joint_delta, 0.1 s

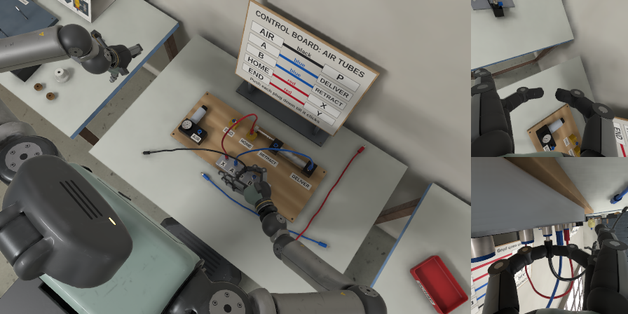R joints 54 50 -122 108 32 1 -38, 436 -36 75, 47 82 -31, -86 51 4, 6, tips 0 -13 129, 23 79 145, 0 11 130, -23 85 143. L joints 77 87 -82 129 -74 -36 -75, 476 466 242, 50 28 -82, 83 -44 36, 17, tips 0 18 129, 23 -95 135, 0 -16 131, -23 -95 135. Torso joints 879. Base. Camera 177 -206 1182, 23 19 -95, 60 -80 -1

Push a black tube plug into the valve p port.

R491495500487504505500494t500514491i500500500m500479485r500504497 L500499500499499501500500t500500500i500496496m500500500r500496496 B500500500
